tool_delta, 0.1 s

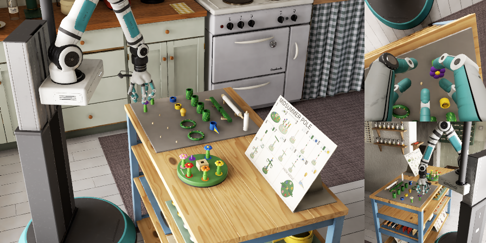R -205 1173 2253, 1 100 -1, 84 0 55, 53, tips 0 -35 147, 33 -10 147, 20 28 146, -20 28 146, -33 -11 146. Base. Camera 2073, 0 50 86, 100 1 0

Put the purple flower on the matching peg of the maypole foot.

R525505501500501501501t500500500i500500500m500500500r499501500l500500500 B500500500
